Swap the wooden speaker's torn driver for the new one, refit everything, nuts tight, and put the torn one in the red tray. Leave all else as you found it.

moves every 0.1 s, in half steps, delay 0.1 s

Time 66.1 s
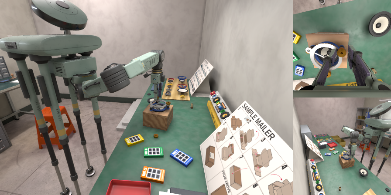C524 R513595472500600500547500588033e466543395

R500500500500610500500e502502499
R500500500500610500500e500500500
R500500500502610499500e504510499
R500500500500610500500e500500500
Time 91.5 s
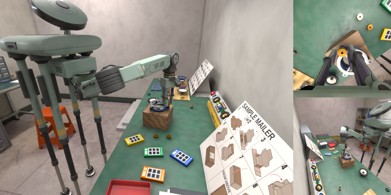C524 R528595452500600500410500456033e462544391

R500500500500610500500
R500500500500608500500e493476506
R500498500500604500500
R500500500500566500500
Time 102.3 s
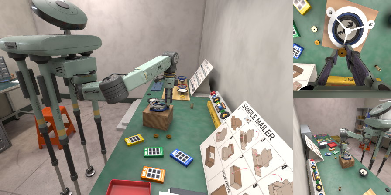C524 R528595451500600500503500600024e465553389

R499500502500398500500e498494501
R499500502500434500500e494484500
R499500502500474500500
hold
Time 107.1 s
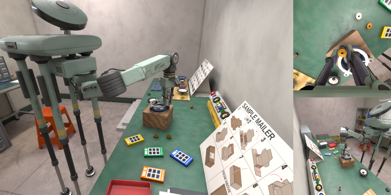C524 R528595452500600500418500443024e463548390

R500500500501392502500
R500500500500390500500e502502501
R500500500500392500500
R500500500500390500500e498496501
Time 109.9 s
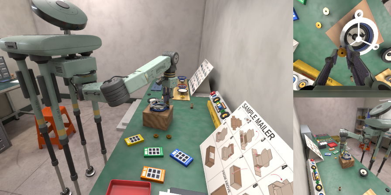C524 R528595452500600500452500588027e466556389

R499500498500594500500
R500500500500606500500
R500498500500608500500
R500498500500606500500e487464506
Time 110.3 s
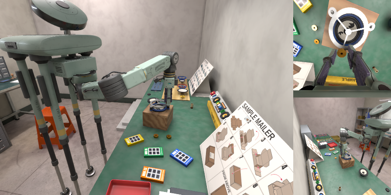C524 R528595452500600500518500598033e465551390

R500500500500608500500
R500500500502610499500
R500500500502608499500e496490501
R499500498500608500500e498496501
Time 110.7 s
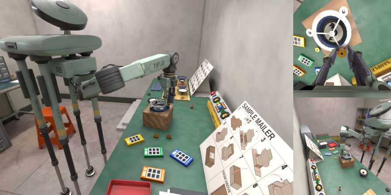C524 R528595451500600500583500556033e462544391

R500500500500608500500e504508499
R500500500500610500500e500500500
R501500502500608500500e502502499
R500500500500608500500e500500500
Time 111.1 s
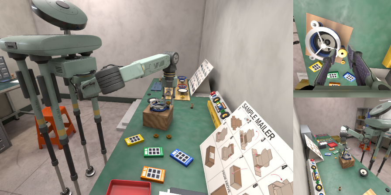C524 R528595451500600500598500479033e462544391

R500500500500608500500e498498501
R500500500500608500500e499504498
R500500500500608500500
R500500500500610500500e501504498
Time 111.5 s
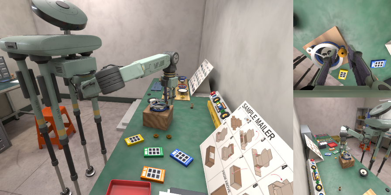C524 R528595452500600500553500415033e462544391

R500498500500608500500e499502498
R500500500500608500500e502504499
R500500500500606500500e500502500
R501500502500608500500e498496501
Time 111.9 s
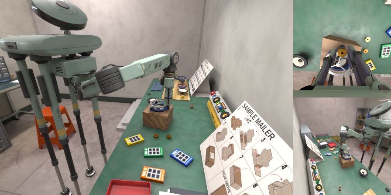C524 R528595451500600500475500403033e462544391

R500500500500600500500e502504499
R500500500500564500500
hold
hold
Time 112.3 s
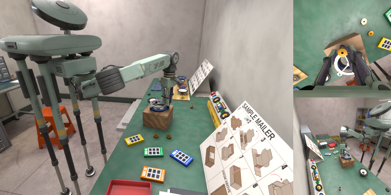C524 R528595452500600500426500432033e462544391

hold
R500500500500486500487
R500500500500468500500
R500500500500438500500
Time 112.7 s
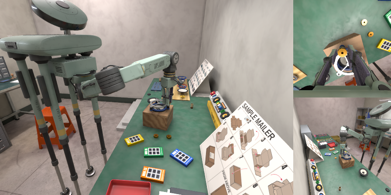C524 R528595452500600500431500427029e462545391

R500500500500408500500
R502500499500394500500e513534496
R502500499500394500494
R502498501500392500500
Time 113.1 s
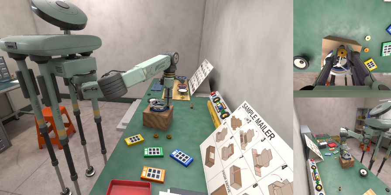C524 R528595451499600500491500400024e464550390

R502498501500392500500e499502498
R502498501502392499500
R501498502501390498500e498498499
R501498502502392499500e496494499
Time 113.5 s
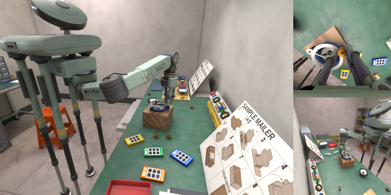C524 R528595451499600499565500424024e465553390

R501498502502392499500
R501498504502392499500e498494501
R501498504500392500500
R501498504500390500500e502502501
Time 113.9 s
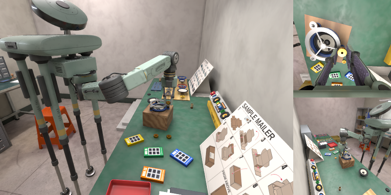C524 R528594451500600500600500494024e465552390

R501500502502392501500e498494501
R499500502502392501500
R499498502500392500500e502506499
R499500502500390500500e498496501
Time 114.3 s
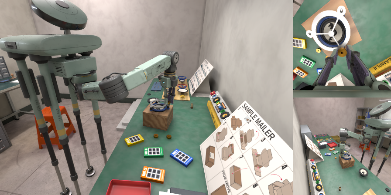C524 R528594451500600500573500568024e465552390

R499498502500392500500
R499498502500390500500e500498500
R499500502501392502500e498494501
R498500501501394502500
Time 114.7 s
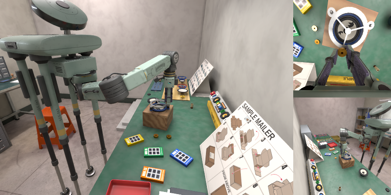C524 R528594451500600500501500600024e465553390

R498498501501400502500
R498498501500436500500
R498500501500476500500
hold
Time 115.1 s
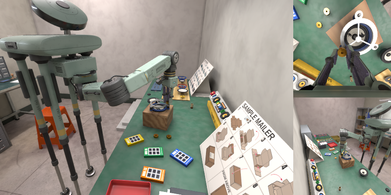C524 R528594451500600500447500585024e466555390

hold
R498492501501502502500
R500482500500510500500
R503472495500536500500
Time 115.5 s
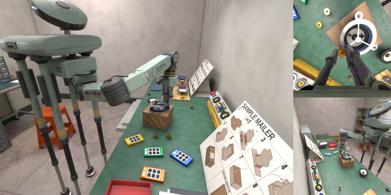C524 R528593451500600500447500585024e466555390

R508470485500566500500
R515484466500588500500
R525502449500602500500
R529524442500606500500e478484490
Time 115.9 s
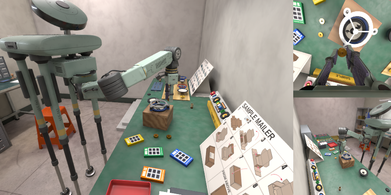C524 R530589447500600500496500600024e464550390

R528538444500606500500
R524548452499606498500
R519554457499606498500
R517560464500604500500
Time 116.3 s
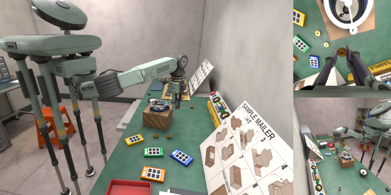C524 R536597435500600500568500573024e461548388

R519568463500608500500
R519576463500608500500
R517580464499606498500
R513576471499602498500
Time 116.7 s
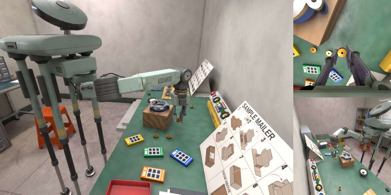C524 R540613427499600500600501502024e460551386

R509568481500596500500
R504552491500576500500
R501536496500554500500
R500524500499528498500
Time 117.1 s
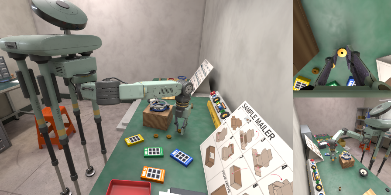C524 R542626424500600500582500443024e460555385

R500518500
R500510500
R500502500
hold
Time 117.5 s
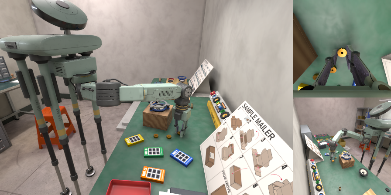C524 R542630424501600500577500437024e460556385

hold
R500500500501500502512
hold
hold
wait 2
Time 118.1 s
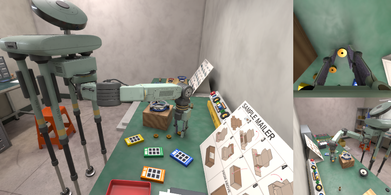C524 R542630424500600500577500437036e461556385

hold
R500492500
R500476500
R500452500499504498540
R500430500499508498540
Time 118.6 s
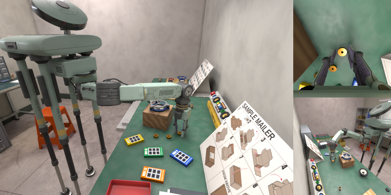C524 R542627424500600500577500437036e461555385

R500414500500510500540
R501406502501510502540e498476509
R495406506501512502540e498478509
R491410511500512500540e495468512
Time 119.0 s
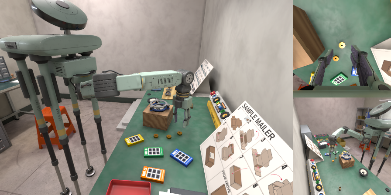C524 R542610424500600500573500432056e459548387

R481422522498512501540e494474508
R470444540499512502540e496492501
R456466556501512502538e493492498
R445484568500512500500e485486498
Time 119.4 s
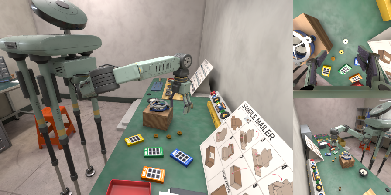C524 R538593429500600500566500425091e458543388

R438494574500512500500e491496496
R437500577501512502500e501510496
R440502573501512502500e504506499
R443504570502510501500
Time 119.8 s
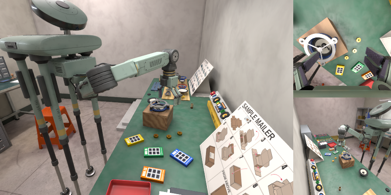C524 R525591444501600499559499419120e456542387

R455508559502508501500
R469514538501506502500e507504502
R486514517501506502500e510516497
R495508506
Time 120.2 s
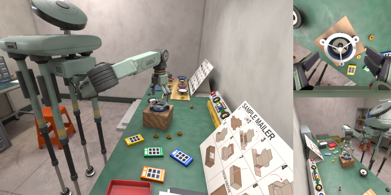C524 R515593456500600499554499416120e457542388

R501502502
hold
hold
R500512500
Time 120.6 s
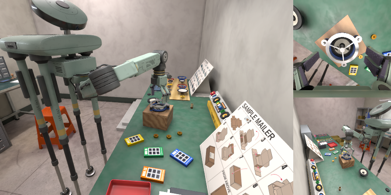C524 R514594457500600500552500415120e457543388

R498526501
R498534501
R500536500
R500534500
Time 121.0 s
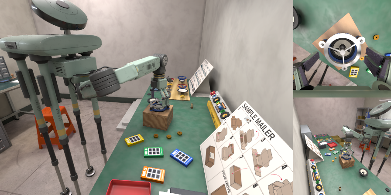C524 R514599457500600500552500415120e458545387

R500532500
R500524500
R500516500
R500510500
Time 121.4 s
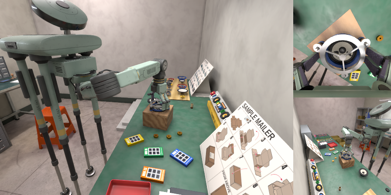C524 R514605457499600500552500415120e458548386

hold
hold
R500498500499500498478
hold
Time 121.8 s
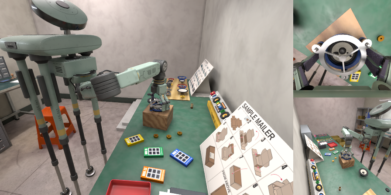C524 R514606457500600500552500415120e459548386

hold
hold
hold
hold
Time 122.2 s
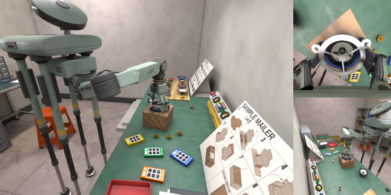C524 R514606457500600500552499415104e458548386

hold
R500502500501500502492
hold
hold
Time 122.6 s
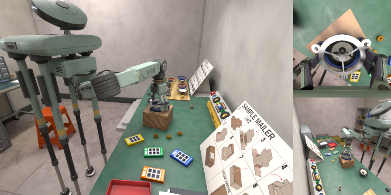C524 R514606457500600499552500415104e458548386

hold
hold
hold
hold
hold
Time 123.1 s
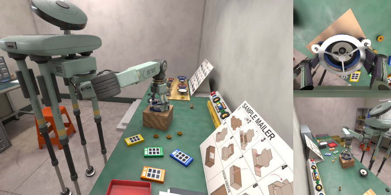C524 R514606457500600499553500415104e459548386

R500490500
R500480500
R500472500
R500470500
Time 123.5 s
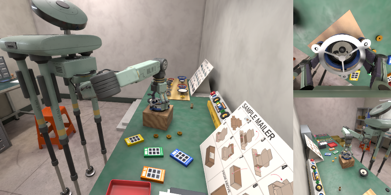C524 R514603457500600500553500415104e458547386

R500470500
R500470500
R503466503
R507466509
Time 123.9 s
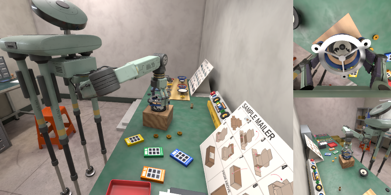C524 R514597457500600500552500415104e458545387

R517470522
R529478537
R542492552
R550502565
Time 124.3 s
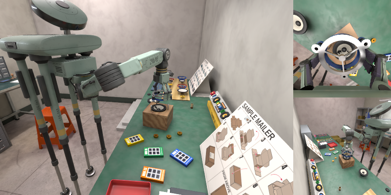C524 R519591463499600500552500415104e462541392

R553508570
R555508569
R549508563501500498500
R541508555
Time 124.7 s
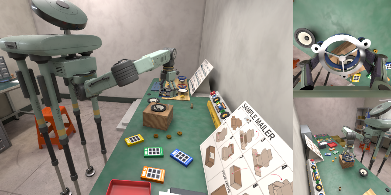C524 R531593478499600500552500415104e475541405

R531508541
R523510529
R519520522
R519532522
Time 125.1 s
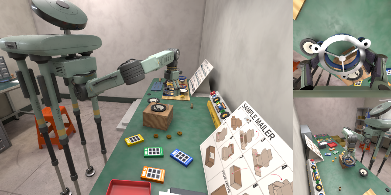C524 R537595486500600500552500415104e481542414

R520550526
R520566527
R520578527
R519582522
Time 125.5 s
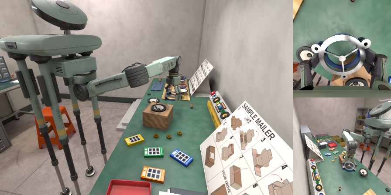C524 R541607491499600500552500415104e486548419

R515580516
R510578514
R505568511
R504552505
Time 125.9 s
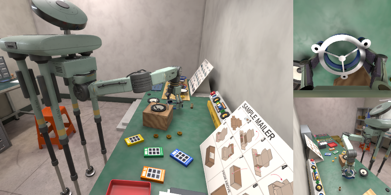C524 R544624495500600500552500415104e491556422

R502532501
R500522500
R500516500
R500512500
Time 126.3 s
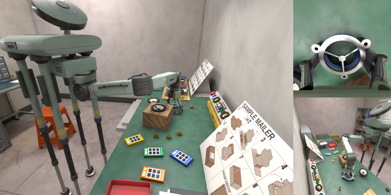C524 R544632495500600500552500415104e492561422

R500506500
hold
hold
R500502500500500500516
hold
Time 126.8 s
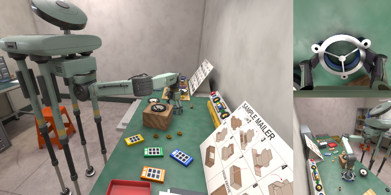C524 R544633495500600500552500415104e492561423

hold
hold
hold
hold
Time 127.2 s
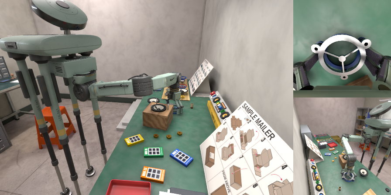C524 R544633495500600500552500415120e492561423

R500492500
R500476500
R500456500
R499438498
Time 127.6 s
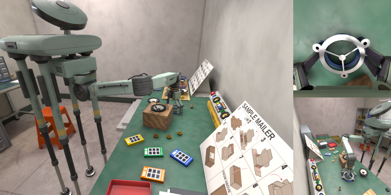C524 R544631495500600500552500415120e492560422

R496424495500500500491
R493410490
R487406485
R481408476
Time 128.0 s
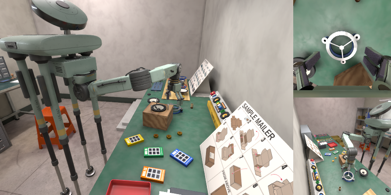C524 R544615494501600500552499415113e489552422

R471418465501500502500
R461436451
R453460439e456484440
R446480428
